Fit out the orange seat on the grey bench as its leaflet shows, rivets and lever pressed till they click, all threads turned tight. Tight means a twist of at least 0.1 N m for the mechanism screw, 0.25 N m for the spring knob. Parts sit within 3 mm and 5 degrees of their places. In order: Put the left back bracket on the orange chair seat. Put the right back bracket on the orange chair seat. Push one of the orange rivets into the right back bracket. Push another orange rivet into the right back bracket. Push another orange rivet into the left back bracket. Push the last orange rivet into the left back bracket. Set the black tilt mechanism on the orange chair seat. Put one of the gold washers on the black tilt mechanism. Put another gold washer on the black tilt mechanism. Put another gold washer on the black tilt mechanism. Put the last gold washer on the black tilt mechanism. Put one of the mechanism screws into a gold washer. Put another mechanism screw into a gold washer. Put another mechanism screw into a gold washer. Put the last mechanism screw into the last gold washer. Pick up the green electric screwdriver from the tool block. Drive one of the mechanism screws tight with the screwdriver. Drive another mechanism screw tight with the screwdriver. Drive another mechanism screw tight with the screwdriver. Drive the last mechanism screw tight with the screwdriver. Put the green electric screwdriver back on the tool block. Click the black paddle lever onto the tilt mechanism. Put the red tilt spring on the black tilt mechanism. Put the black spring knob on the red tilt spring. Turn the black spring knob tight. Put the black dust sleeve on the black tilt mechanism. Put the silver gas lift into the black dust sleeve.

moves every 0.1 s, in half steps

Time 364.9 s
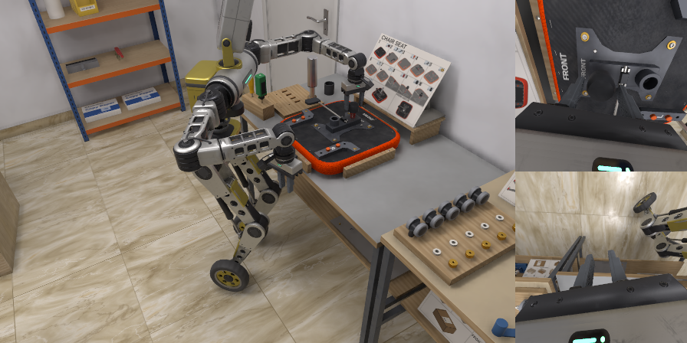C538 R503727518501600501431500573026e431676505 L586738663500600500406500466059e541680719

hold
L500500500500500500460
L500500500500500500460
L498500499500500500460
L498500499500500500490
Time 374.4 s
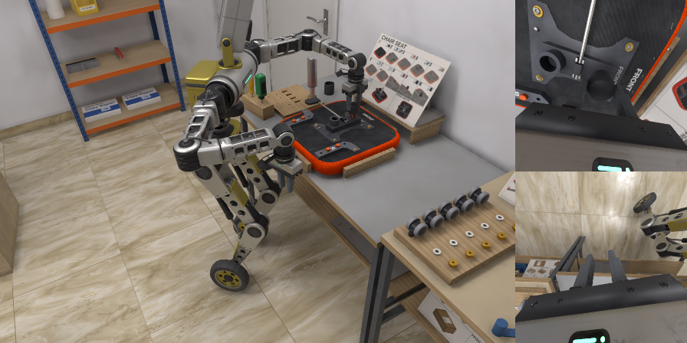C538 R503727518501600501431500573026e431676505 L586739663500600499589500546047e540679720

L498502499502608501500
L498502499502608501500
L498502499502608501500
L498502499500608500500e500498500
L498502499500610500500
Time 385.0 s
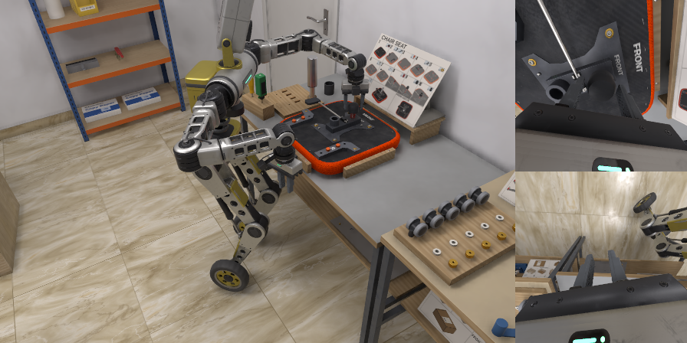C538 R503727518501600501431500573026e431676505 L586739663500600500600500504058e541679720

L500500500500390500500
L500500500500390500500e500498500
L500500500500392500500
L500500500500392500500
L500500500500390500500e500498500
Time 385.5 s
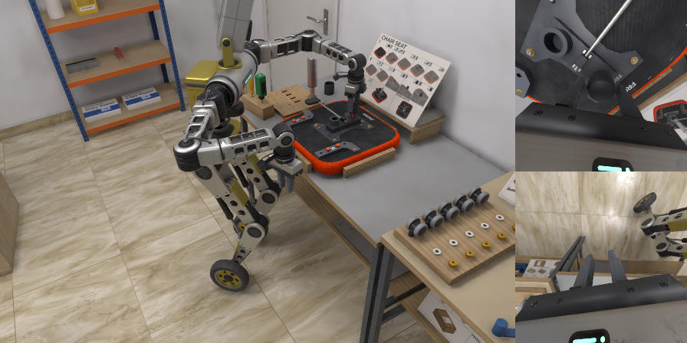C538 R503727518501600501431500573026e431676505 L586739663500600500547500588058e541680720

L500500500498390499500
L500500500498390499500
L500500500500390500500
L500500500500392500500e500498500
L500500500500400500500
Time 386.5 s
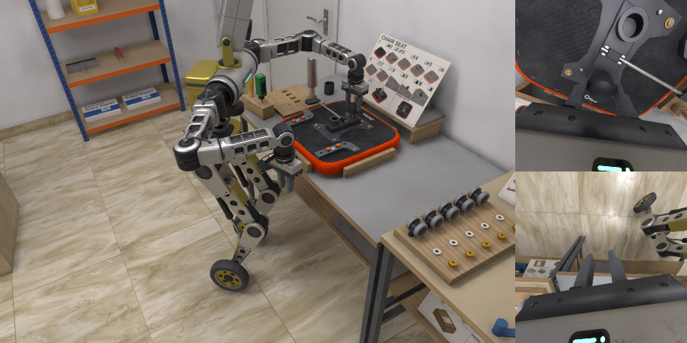C538 R503727518501600501431500573026e431676505 L586739663500600500433500574047e541680720

L500500500500500500460
L500500500500500500490
L500500500500508500490
L500500500500542500490
L500500500500580500500
L500500500500598500500e499492502
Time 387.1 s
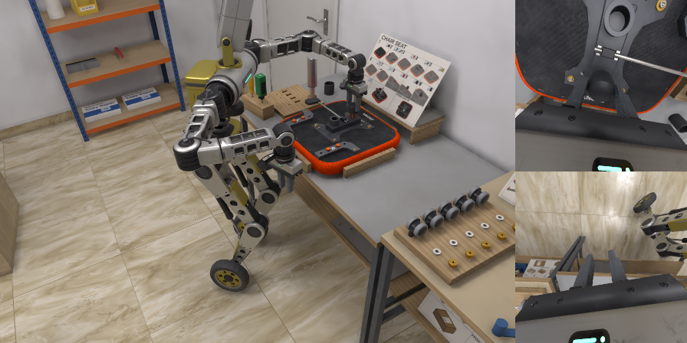C538 R503727518501600501431500573026e431676505 L586739663500600500459500591047e541680720

L500500500500600500500
L500500500500600500500
L500500500500600500500
L500500500500600500500
L501500498500600500500e500496500
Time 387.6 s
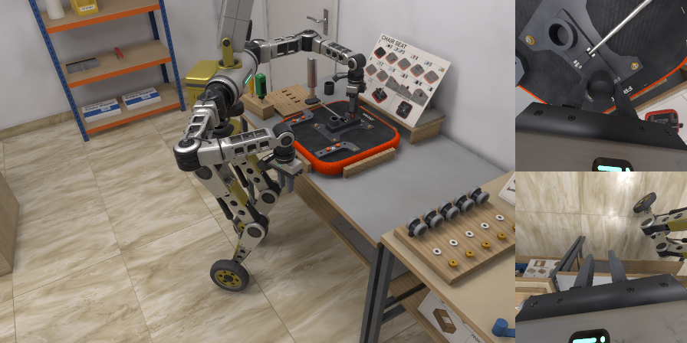C538 R503727518501600501431500573026e431676505 L586739663500600500551500586047e540680720

L501500498500600500500
L501500498500602500500
L501500498500602500500
L499500498500600500500e500496500
L499500498500600500500
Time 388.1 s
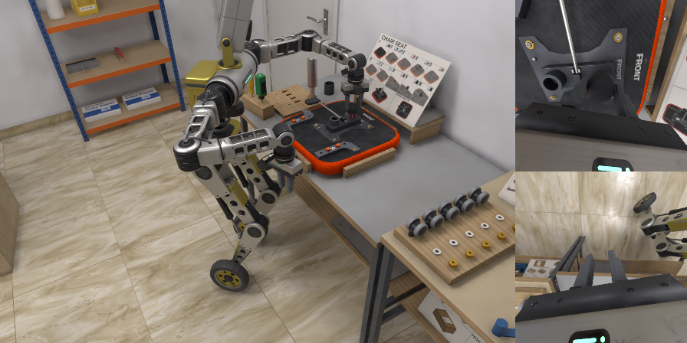C538 R503727518501600501431500573026e431676505 L586739663500600500600500509047e541679720

L499500498500600500500
L499500498500600500500
L499500498500602500500e500496500
L499500498500602500500
L498500499500600500500
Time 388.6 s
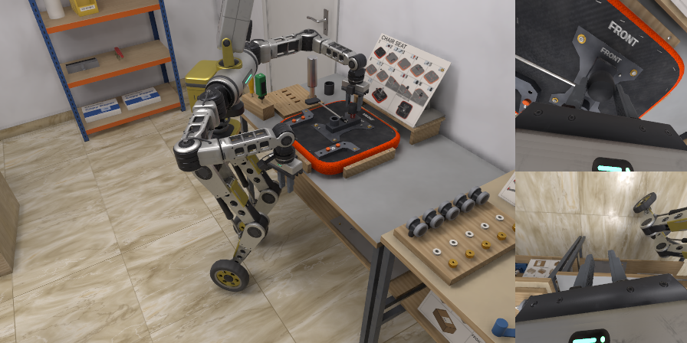C538 R503727518501600501431500573026e431676505 L586739663500600500565500424047e541679719

L498500499500600500500
L498500499500602500500e500498500
L498500499500602500500
L498500499500604500500
L498500499500606500500e499494502
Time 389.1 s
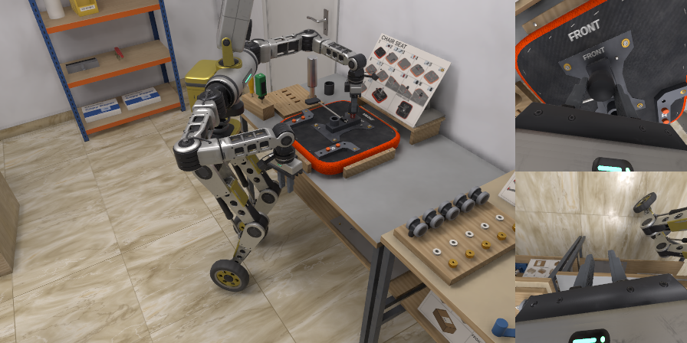C538 R503727518502600501431500573026e431676505 L586739663500600500478500402048e541679719

L498500499500600500500
L501500498500564500500
hold
L500500500500508500500
hold
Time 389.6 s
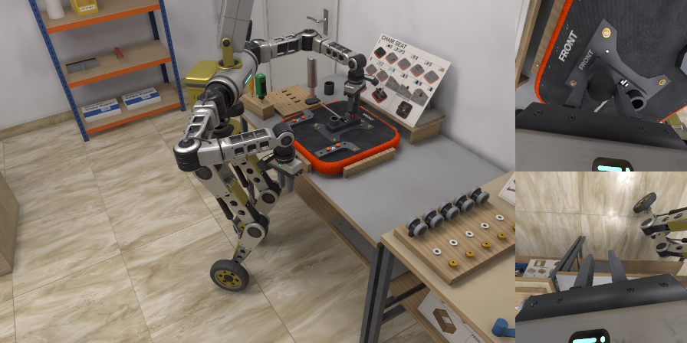C538 R503727518501600501431500573026e431676505 L586739663500600500436500423047e541679719

hold
L500500500500502500512
hold
hold
L500500500
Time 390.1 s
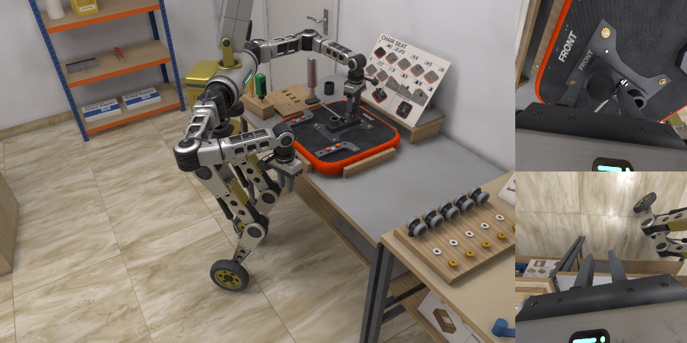C538 R503727518501600501431500573026e431676505 L586739663500600500436500423059e541679719

L500500500500494500500
L500500500500454500500
L500500500500412500500
L500500500500394500500
L500500500500392500500e500498500
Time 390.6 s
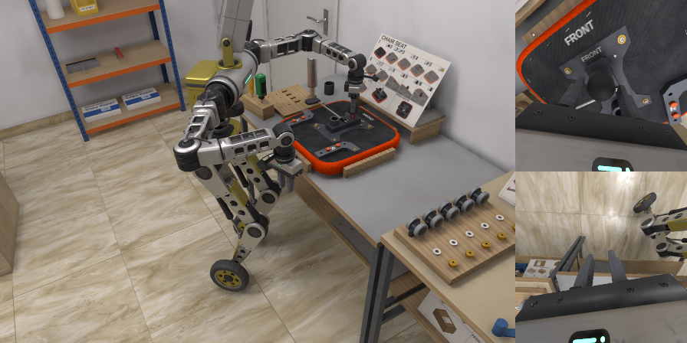C538 R503727518501600501431500573026e431676505 L586739663500600500485500401059e541680720

L500500500500392500500
L500500500500400500500
L500500500500438500500
L500498500500478500500
L500500500
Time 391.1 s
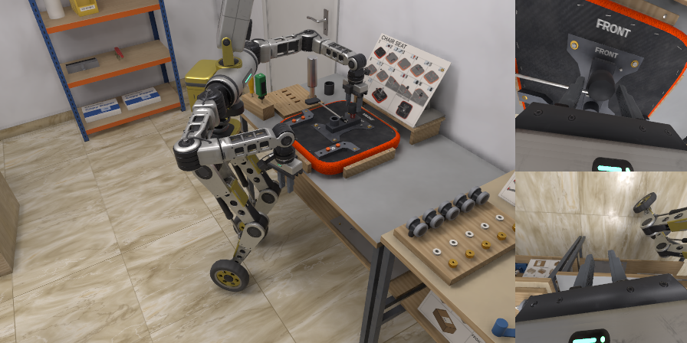C538 R503727518501600501431500573026e431675505 L586739663500600500551500414059e541680720

L500500500500500500460
L500500500500500500460
L500500500500500500460
L500500500500500500490
L500500500500508500490
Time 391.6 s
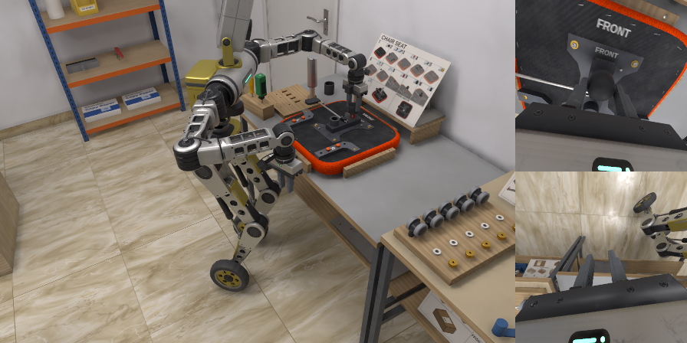C538 R503727518501600501431500573026e431675505 L586739663500600500551500414046e541680720

L500500500500546500490e503492497
L500500500500588500500
L498500499502612501500
L500500500500614500500
L500500500498614499500
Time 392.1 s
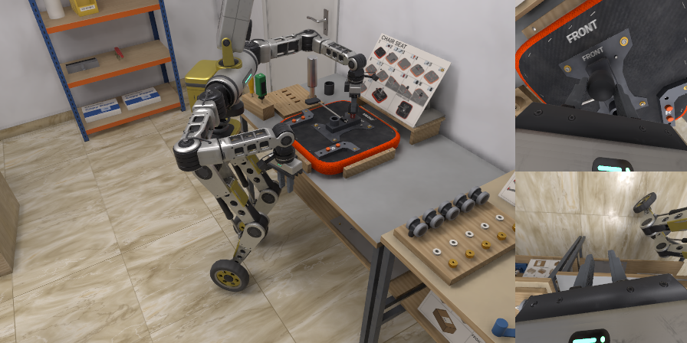C538 R503727518501600501431500573026e431676505 L586739663500600500472500404048e541679719

L500500500500608500500e499492502
L498500499500570500500
L501500498500528500500
hold
hold
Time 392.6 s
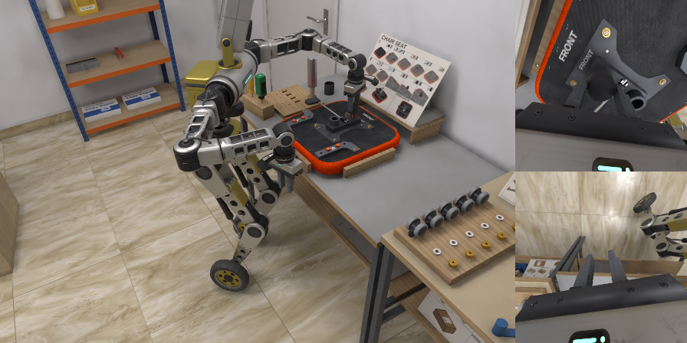C538 R503727518501600501431500573026e431676505 L586739663500600500436500423047e541678719

L500500500500502500513
hold
hold
L500500500
L500496500
L500478500
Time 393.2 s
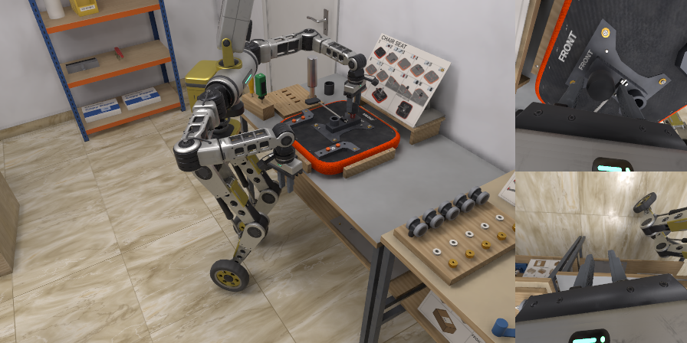C538 R503727518501600501431500573026e431676505 L586739663500600500436500423060e541678719

L496458505500498500500
L484450527500486500500
L468452551500472500503
L456470573500460500500
L451492583500454500500
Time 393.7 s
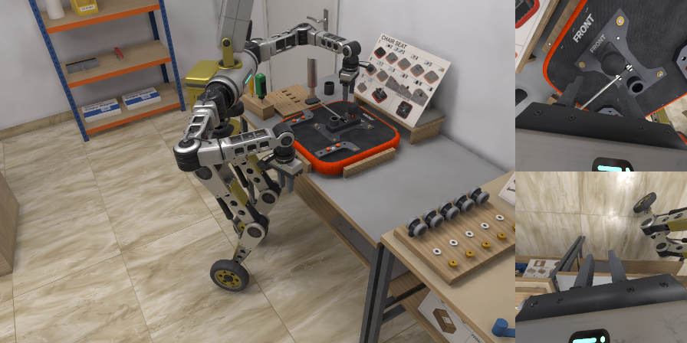C538 R503727518501600501431500573026e431676505 L580728673500600500451500413063e534675730

L455506591500450500500
L462512595500448500500
L476522597499450502500
L490530597499450502503
L499536596500450500500
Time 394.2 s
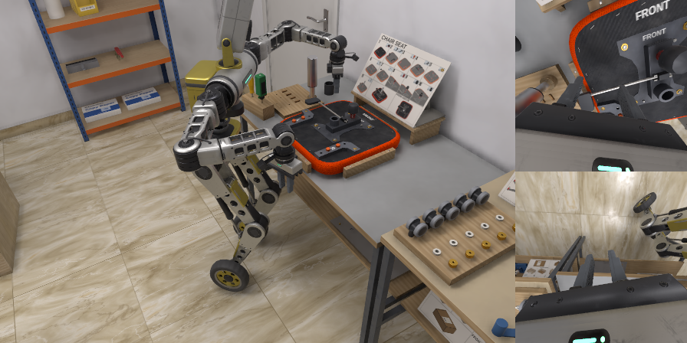C538 R503727518501600501431500573026e431676505 L571732699500600500498500400066e516677747

L503538595500452500500
L505538597502452501500
L505538597502452501503
L505538595500452500500
L505536595500450500500
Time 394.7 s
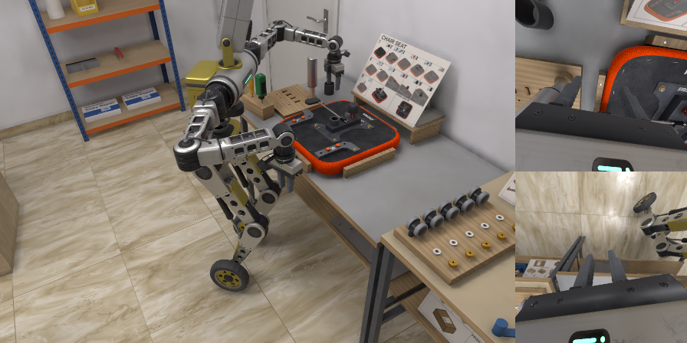C538 R503727518501600501431500573026e431676505 L572742723500600500539500408069e506678753

L505536597500450500500
L505538595501452498503
L503538595501452498500
L503538595502452501500
L505536595500452500500
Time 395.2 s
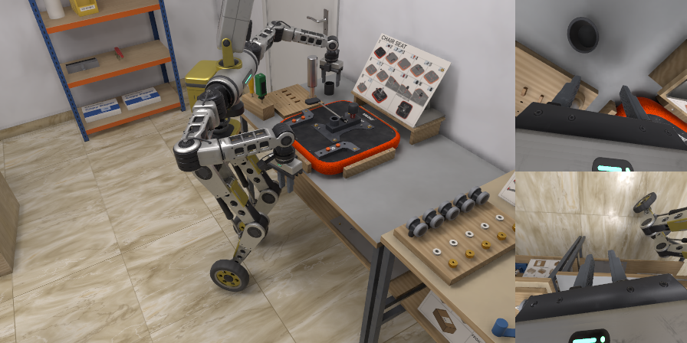C538 R503727518502600501431500573026e431676505 L573753753500600500579500439072e504679754

L505534591500454500500
L503528574502464499500
L504520551502474499503
L503510526
L502504509500496500500
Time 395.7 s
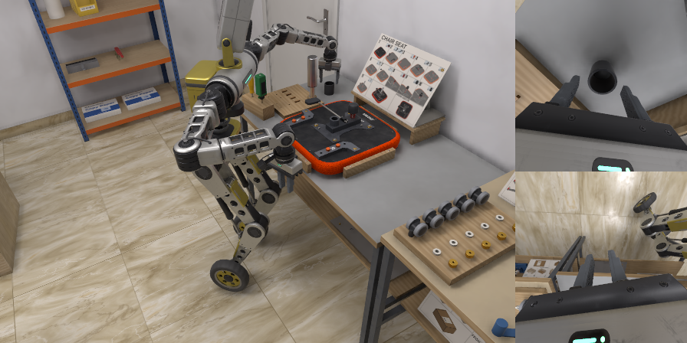C538 R503727518501600501431500573026e431676505 L574760770500600500594500465075e508682751

L500500500
hold
hold
hold
hold
L504514501500500500494
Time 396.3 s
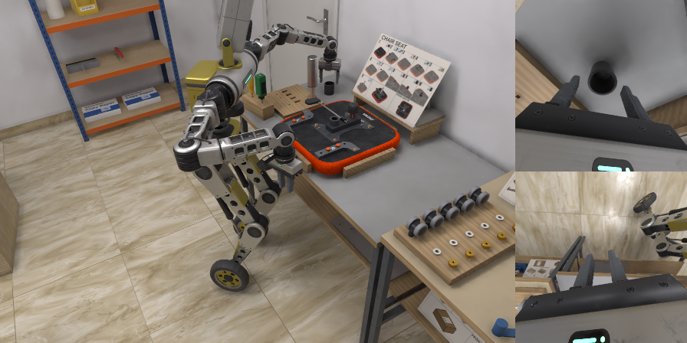C538 R503727518501600501431500573026e431676505 L574760770500600500594500466075e508682751

L506528502502500501489
L504536501
L500532500
L500518500
L499506502
